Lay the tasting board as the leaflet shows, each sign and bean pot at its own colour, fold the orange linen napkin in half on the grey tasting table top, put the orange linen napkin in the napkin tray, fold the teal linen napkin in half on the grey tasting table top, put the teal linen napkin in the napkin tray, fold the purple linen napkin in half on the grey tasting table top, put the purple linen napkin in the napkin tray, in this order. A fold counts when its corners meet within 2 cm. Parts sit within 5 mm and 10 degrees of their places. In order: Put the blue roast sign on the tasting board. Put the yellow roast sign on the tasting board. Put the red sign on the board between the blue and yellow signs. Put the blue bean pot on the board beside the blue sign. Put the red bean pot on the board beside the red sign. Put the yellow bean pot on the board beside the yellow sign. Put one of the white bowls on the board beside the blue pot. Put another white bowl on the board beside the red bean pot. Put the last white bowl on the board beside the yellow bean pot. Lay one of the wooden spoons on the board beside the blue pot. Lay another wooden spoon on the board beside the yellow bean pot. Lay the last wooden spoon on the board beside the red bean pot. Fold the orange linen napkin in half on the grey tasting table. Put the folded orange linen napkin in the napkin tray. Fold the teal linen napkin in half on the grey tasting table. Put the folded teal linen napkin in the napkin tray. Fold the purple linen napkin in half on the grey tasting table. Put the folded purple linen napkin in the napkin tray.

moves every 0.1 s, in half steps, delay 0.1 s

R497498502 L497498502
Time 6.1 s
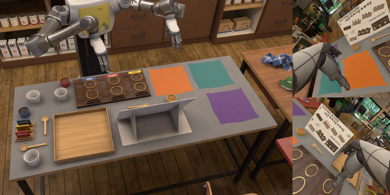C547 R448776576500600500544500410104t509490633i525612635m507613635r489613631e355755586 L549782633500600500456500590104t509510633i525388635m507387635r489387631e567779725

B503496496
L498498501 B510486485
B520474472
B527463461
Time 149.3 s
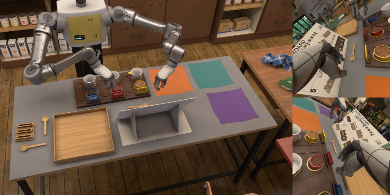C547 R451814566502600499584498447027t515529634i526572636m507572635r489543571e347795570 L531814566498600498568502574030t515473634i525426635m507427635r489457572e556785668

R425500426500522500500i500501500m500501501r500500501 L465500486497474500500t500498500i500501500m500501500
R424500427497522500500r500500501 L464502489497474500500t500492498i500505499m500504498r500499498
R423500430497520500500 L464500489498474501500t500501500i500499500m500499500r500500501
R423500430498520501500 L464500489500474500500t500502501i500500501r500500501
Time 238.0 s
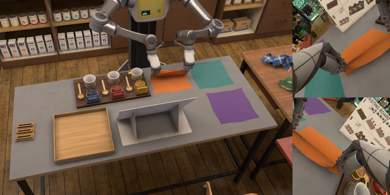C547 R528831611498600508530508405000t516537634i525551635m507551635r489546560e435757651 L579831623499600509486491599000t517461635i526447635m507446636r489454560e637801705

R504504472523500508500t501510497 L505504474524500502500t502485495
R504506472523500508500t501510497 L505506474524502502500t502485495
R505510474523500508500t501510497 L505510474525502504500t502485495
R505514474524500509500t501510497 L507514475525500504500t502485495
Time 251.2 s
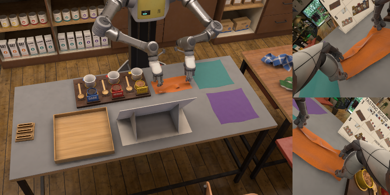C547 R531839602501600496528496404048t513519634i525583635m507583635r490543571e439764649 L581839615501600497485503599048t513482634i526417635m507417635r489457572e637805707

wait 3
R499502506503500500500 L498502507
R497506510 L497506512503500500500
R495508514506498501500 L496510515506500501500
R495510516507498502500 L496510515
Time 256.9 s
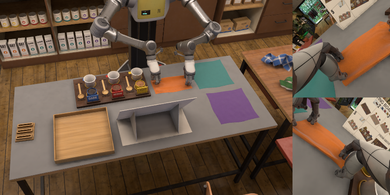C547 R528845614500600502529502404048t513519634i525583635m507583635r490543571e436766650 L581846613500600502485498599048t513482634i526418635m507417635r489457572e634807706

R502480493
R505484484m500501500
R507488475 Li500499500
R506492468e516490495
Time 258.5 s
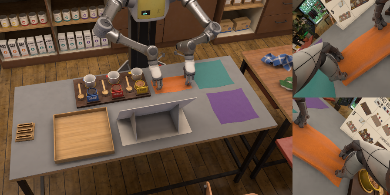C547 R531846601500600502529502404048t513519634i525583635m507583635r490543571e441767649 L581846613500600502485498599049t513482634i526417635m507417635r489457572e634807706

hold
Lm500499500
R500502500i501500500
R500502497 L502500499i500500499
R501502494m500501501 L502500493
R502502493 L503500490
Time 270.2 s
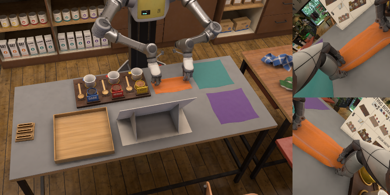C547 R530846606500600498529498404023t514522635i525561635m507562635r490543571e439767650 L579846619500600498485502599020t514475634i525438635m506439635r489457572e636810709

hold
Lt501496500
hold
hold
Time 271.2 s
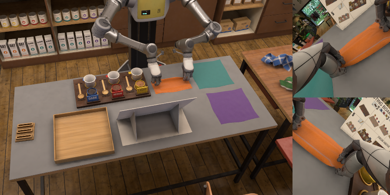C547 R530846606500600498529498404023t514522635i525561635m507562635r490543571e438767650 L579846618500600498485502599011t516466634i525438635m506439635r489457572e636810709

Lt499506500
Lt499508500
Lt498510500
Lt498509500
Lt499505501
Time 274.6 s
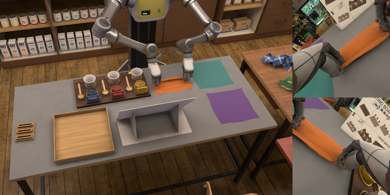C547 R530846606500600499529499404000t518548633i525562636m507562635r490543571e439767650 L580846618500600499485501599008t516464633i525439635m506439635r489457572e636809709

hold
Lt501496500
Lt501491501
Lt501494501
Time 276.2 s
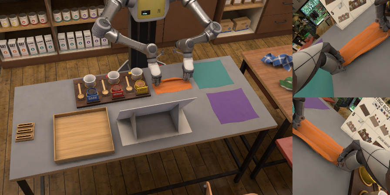C547 R530846606500600499529499404002t517544634i525562635m507561635r490543571e439767650 L580846618500600499485501599004t517459635i525438635m506438635r489457572e636809709

R500490503
R500484503 Lt500498499i500507500m500505500
R500480503 Li499508499m500506500
R501480502 Li499508498m500506499
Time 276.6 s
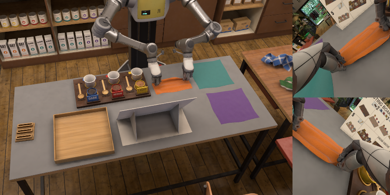C547 R530844606500600499529499404002t517543634i525561635m507562635r490543571e438766650 L579846618500600499485501599001t517459636i527441637m507441636r489457572e636809709

R500484500 Lt501491498i499505498m500502498
R498490501 Lt502483495i498505498m500504497r500500498
Lt503476492i497508497m499507496r500500497
Lt503475492m499508496r500500497
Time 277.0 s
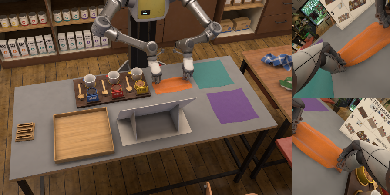C547 R530841606500600499529499404002t517543634i525561635m507562635r490543571e438764650 L579846618500600499485501599000t517460636i526446635m507443635r489457571e636809709

Lt503475492r500500497
R501498502 Lt503476491r500500497
Rt500498500 Lt503476491i497510496m500508496r500500497
Rt499494500 Lt503476491r500499497
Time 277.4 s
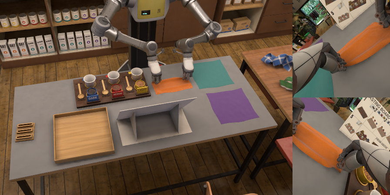C547 R530841606500600499529499404002t517543634i525561635m507562635r490543571e438764650 L579846619500600499485501599000t517459636i526446636m506444635r489457567e636809709

Rt498489501 Lt503476491r500499497
Rt497486502 Lt503476491r500499497
Rt498486501 Lt503476492r500499497
Rt498486501 Lt503476492
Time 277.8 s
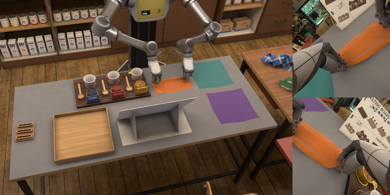C547 R530841606500600499529499404013t515532635i525561635m507562635r490543571e438764650 L579846618500600499485501599000t517459636i526446635m507444635r489455563e636809709

Rt498486500 Lt503476491r500499499
Rt498486499 Lt503475491m499509496r500499499
Rt498486499 Lt503475491
Rt498486498 Lt503475491
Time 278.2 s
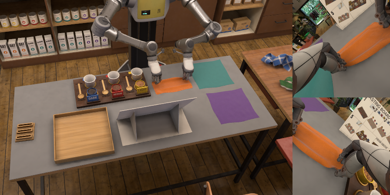C547 R530841606500600499529499404031t512514636i525561635m507562635r490543571e438764650 L579846619500600499485501599000t517459636i526446635m507444635r489454561e636809709

Lt503475491
Lt503475491
Lt503475491
Lt503475491
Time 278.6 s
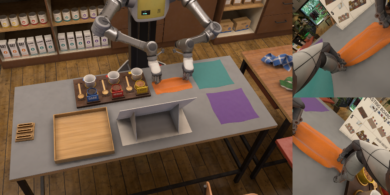C547 R530841606500600499529499404045t510500634i525561635m507562635r490543571e438764650 L579846618500600499485501599000t517459636i526446635m508444635r489454560e636809709

R502500499 Lt503475491
R502504496502500499500 Lt503475491
R504508495 Lt503475491
R505508494 Lt503475491
R504508495e510506497 Lt503475491
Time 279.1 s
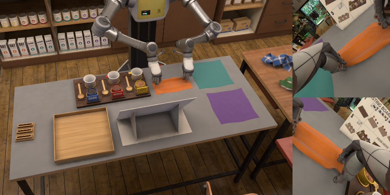C547 R530842605500600500529500404045t510500634i525561635m507562635r490543571e439765650 L579846618500600499485501599000t517459636i526446635m508444635r489454560e636809709

R503508498e510502497 Lt503475491
R501508502 Lt503475491
R500508503 Lt503475491
R500508503 Lt503475491
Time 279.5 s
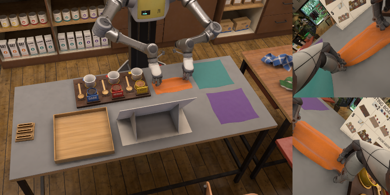C547 R531844604500600500529500404045t510500634i525561635m507562635r490543571e440766649 L579846619500600499485501599000t517459636i526446635m508444635r489454560e636809709

R501508502 Lt503475491
R501506502 Lt503475491
Lt503475491
Lt503475491
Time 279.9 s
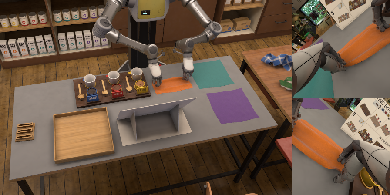C547 R531846604500600499529499404045t510500634i525561635m507561635r490543571e440767649 L579846619500600499485501599000t517459636i526446635m508444635r489454560e636809709

Lt503475491
Rt500503500 Lt503475491
Rt503521500 Lt503475491
Rt503522501 Lt503475491
Rt503517501 Lt503475491
Rt502513501 Lt503475491
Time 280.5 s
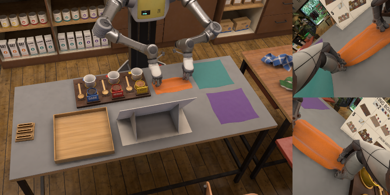C547 R531846604500600499529499404032t512513634i525561635m507561635r490543571e440767649 L579846619500600499485501599000t517459636i526446635m508444635r489454560e636809709

Rt502513500 Lt503475491
Rt502515500 Lt503475491
Rt503517498 Lt503475491
Rt503519497 Lt503475491
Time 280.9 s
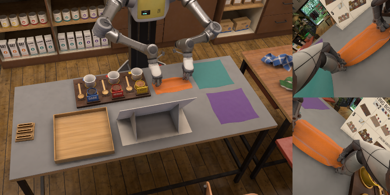C547 R531846604500600500529500404018t515527636i525561635m507562635r490543571e440767649 L579846619500600499485501599000t517459636i526446635m508444635r489454560e636809709

R499504498499502498500t504522495 Lt503475491
Rt504521494 Lt503475491
R498502501t501504499 Lt503475491
Rt499494501 Lt503475491
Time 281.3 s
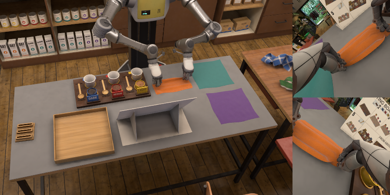C547 R531846604501600500528499404000t518548633i525561635m507561635r490543571e440767649 L579846619500600499485501599000t517459636i526446635m508444635r489454560e636809709

Rt498490502 Lt503475491
Lt503475491
Lt503475491
Lt503475491
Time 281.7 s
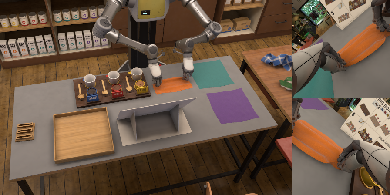C547 R531846604501600499528499404002t517543633i525561635m507561635r490543571e440767649 L579846619500600499485501599000t517459636i526446635m508444635r489454560e636809709

Lt503475491
Lt503475491
R498496501 Lt503475491
R500492500 Lt503475491
R499486498498500501500 Lt503475491
R499484498 Lt503475491
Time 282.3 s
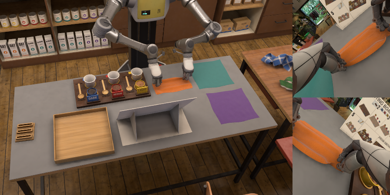C547 R531845604501600499528499404005t517540634i525561635m507561635r490543571e440767649 L579846618500600499485501599000t517459636i526446635m508444635r489454560e636809709

R500484500497500500500 Lt503475491
R502486499 Lt503475491
R502490499 Lt503475491
Lt503475491
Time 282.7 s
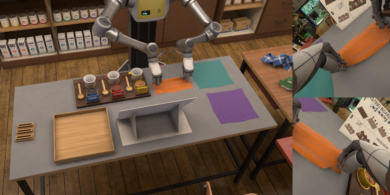C547 R531842603501600498528498404005t517540634i525561635m507561635r490543571e439765649 L579846619500600499485501599000t517459636i526446635m508444635r489454560e636809709

Lt503475491
Lt503475491
Rt499492500i500506500m500506499 Lt503475491
Rt497484501m500506500 Lt503475491
Rt496477501i500505500m500507500 Lt503475491
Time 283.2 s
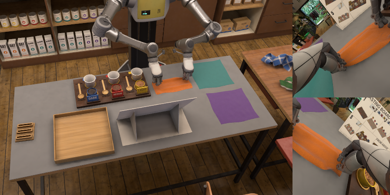C547 R531842603501600498528498404013t516536634i525564635m507565635r490543571e440765649 L579846619500600499485501599000t517459636i526446635m508444635r489454560e636809709

Rt496477500i500504500 Lt503475491
Rt497479499m500502500 Lt503475491
Rt498485499 Lt503475491
Lt503475491
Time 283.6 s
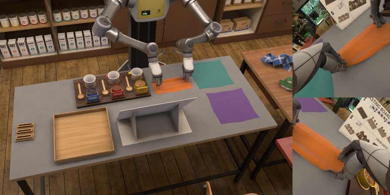C547 R531842603501600498528498404043t512510635i525569635m507570635r490543571e440765649 L579846619500600499485501599000t517459636i526446635m508444635r489454560e636809709

Lt503475491
Lt503475491
Lt503475491
Lt503475491
Lt503475491
Lt503475491
Lt503475491
R500502500 Lt503475491
R502508499 Lt503475491
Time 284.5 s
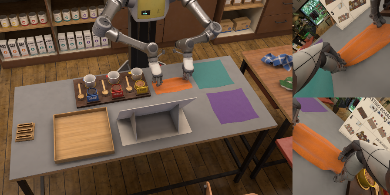C547 R531842603501600498528498404051t511502634i525570635m507570635r490543571e440765649 L579846619500600499485501599000t517459636i526446635m508444635r489454560e636809709

R502510499 Lt503475491
R502510499 Lt503475491
R500510500 Lt503475491
R501510502 Lt503475491
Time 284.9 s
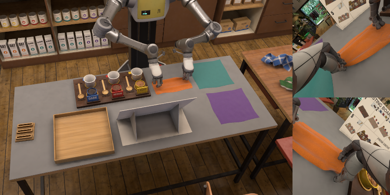C547 R531844602501600498528498404051t511502634i525570635m507570635r490543571e440767649 L579846619500600499485501599000t517459636i526446636m508444635r489454560e636809709

R500508503 Lt503475491
R498506501 Lt503475491
R498504501 Lt503475491
Lt503475491
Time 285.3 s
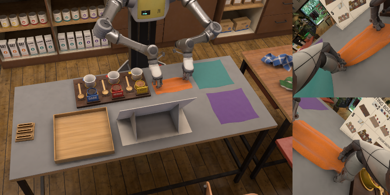C547 R531846602501600498528498404051t511502634i525569635m507569635r490543571e440768649 L579846619500600499485501599000t517459636i526446636m508444635r489454560e636809709

Lt503475491
Lt503475491
Rt502511500 Lt503475491
Rt504527500 Lt503475491
Rt504523501 Lt503475491
Rt504523500 Lt503475491
Rt504524498 Lt503475491
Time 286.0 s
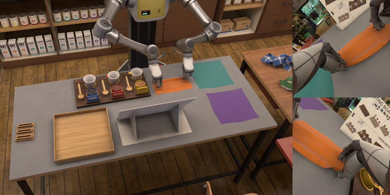C547 R531846603501600498528498404039t513515635i525570635m507570635r490543571e440768649 L579846619500600499485501599000t517459636i526446636m508444635r489454560e636809709

Rt505526496 Lt503475491
Rt505527494 Lt503475491
Rt505524493 Lt503475491
Rt500502500 Lt503475491
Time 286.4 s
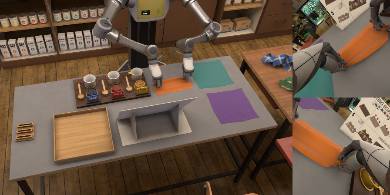C547 R531846602501600498528498404012t517541633i525569635m507569635r490543571e440768649 L579846618500600499485501599000t517459636i526446636m508444635r489454560e636809709

Rt498490504 Lt503475491
Rt498487504 Lt503475491
Lt503475491
Lt503475491
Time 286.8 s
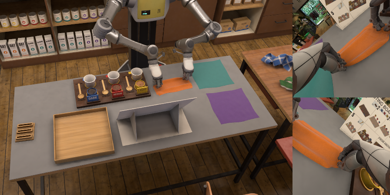C547 R531846602501600498528498404008t518545633i525569635m507569635r490543571e440768649 L579846619500600499485501599000t517459636i526446636m508444635r489454560e636809709

Rt499496501 Lt503475491
Lt503475491
Lt503475491
Lt503475491
R500496503 Lt503475491
R500488503 Lt503475491
R500480503e502484499 Lt503475491
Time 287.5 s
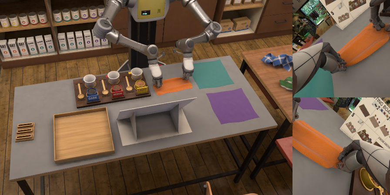C547 R531845603501600498528498404012t517541634i525569635m507570635r490543571e440768649 L579846618500600499485501599000t517459636i526446636m508444635r489454560e636809709

R499476506e503482500 Lt503475491
R498478511e500482500 Lt503475491
R498482517500498500500e494492502 Lt503475491
R495488521e494492502 Lt503475491
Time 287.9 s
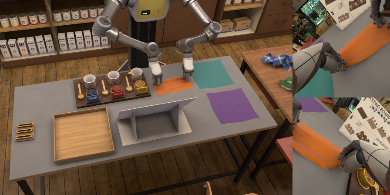C547 R531841604501600498528498404013t517540634i525570635m507570635r490543571e440764649 L579846618500600499485501599000t517459636i526446636m508444636r489454560e636809709

R495496524e491500502 Lt503475491
R496494515 Lt503475491
R497500510 Lt503475491
Lt503475491
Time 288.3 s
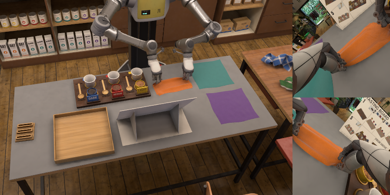C547 R530840607501600498529498404013t517540634i525570635m507570635r490543571e438764650 L579846619500600499485501599000t517459636i526446636m508444636r489454560e636809709

Lt503475491
R501498502t500497500i500503500m500503500 Lt503475491
Rt498488500i500508500m500508500 Lt503475491
Lt503475491
Lt503475491
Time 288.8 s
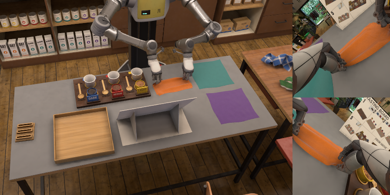C547 R530840608501600498529498404021t516536634i525573635m507573635r490543571e438764650 L579846618500600499485501599000t517459636i526446636m508444636r489454560e636809709

Lt503475491
Lt503475491
Lt503475491
Lt503475491
Lt503475491
Lt503475491
Lt503475491
Lt503475491
Lt503475491
Lt503475491
R499500498 Lt503475491
R498500497500496500500 Lt503475491
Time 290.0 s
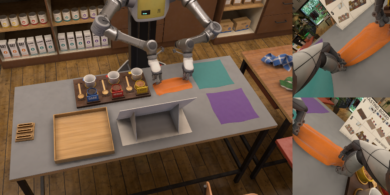C547 R530840608501600498529498404033t515528634i525577635m507578635r490543571e438764650 L579846618500600499485501599000t517459636i526446636m508444636r489454560e636809709

R497500492500492500500 Lt503475491
R496500491500490500500 Lt503475491
R494502489500490500500 Lt503475491
R494504492500490500500 Lt503475491
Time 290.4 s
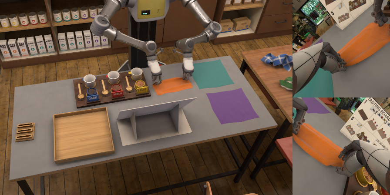C547 R530840606501600498533498405033t515528634i525577635m507578635r490543571e437763650 L579846618500600499485501599000t517459636i526446636m508444636r489454560e636809709

R495508494 Lt503475491
R498510497500498500500 Lt503475491
R501512502 Lt503475491
R500512503 Lt503475491
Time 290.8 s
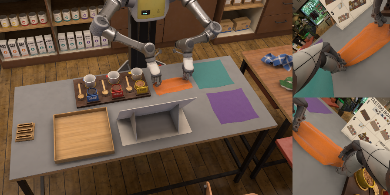C547 R529842604501600498538498407033t515528634i525577635m507578635r490543571e436764651 L579846618500600499485501599000t517459636i526446636m508444636r489454560e636809709

R500512503 Lt503475491
R501512502 Lt503475491
R501508502 Lt503475491
Lt503475491
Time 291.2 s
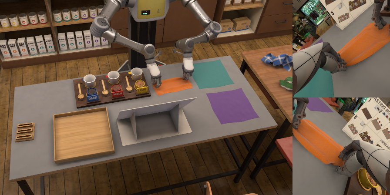C547 R529845604501600498538498408033t515528634i525577635m507578635r490543571e436767650 L579846618500600499485501599000t517459636i526446636m508444636r489454560e636809709

Lt503475491
Lt503475491
Rt500501500i501500500 Lt503475491
Rt501504500i501497500m500497500 Lt503475491
Rt501505500i501496500m500496500 Lt503475491
Ri500496500m500496500 Lt503475491
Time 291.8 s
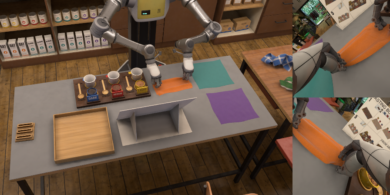C547 R529846604501600498538498407029t515531634i526576635m507576635r490543571e436767650 L579846618500600499485501599000t517459636i526446636m508444636r489454560e636809709

Rt500503500i500495500m500496500 Lt503475491
Rt500503500i500495500m500496500 Lt503475491
Rt500503500i500495500m500496500 Lt503475491
Rt501503500i500495500m500496500 Lt503475491
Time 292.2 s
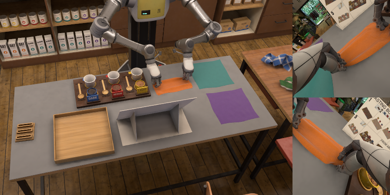C547 R529846604501600498538498407019t516535634i526570635m507571635r490543571e436767650 L579846618500600499485501599000t517459636i526446636m508444636r489454560e636809709

Rt501503500i500495500m500496500 Lt503475491
Rt501503500i500495500m500495500 Lt503475491
Rt501503500i500495500m500495500 Lt503475491
Rt501503500i500495500m500495500 Lt503475491
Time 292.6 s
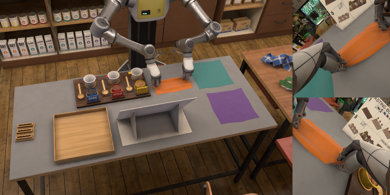C547 R529846604501600498538498407009t517539634i526563635m507565635r490543571e436767650 L579846618500600499485501599000t517459636i526446636m508444636r489454560e636809709

Rt501503500i500495500m500495500 Lt503475491
Rt501503500i500495500m500495500 Lt503475491
Rt501504500i500494500m500495500 Lt503475491
Ri500494499m500495500 Lt503475491
